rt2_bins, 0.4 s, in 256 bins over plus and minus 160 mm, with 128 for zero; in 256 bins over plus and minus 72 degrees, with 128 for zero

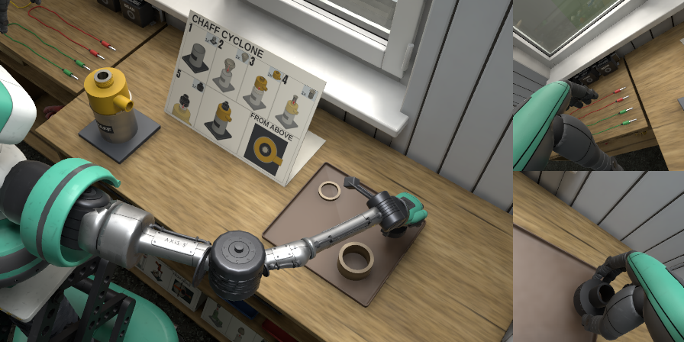R 463 -725 74, 1 0 -100, 94 -33 1, 48, tips 15 16 124, 24 78 125, 6 79 125, -10 40 59, -21 40 54. L 452 258 331, 0 0 -100, -100 0 0, 96, tips 15 12 123, 21 -106 124, 4 -106 125, -13 -107 122, -28 -104 102. Base. Camera -296 -750 1262, 52 26 -82, 45 -89 0

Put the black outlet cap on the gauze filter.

0 127 193 175 127 128 161 167 127 121 131 128 132 129 128 132 129 128 129 127 127 129 126 128 128 128 128 128 128 0 128 128 128 128 128 128 128 128 128 128 128 128 128 128 128 128 128 128
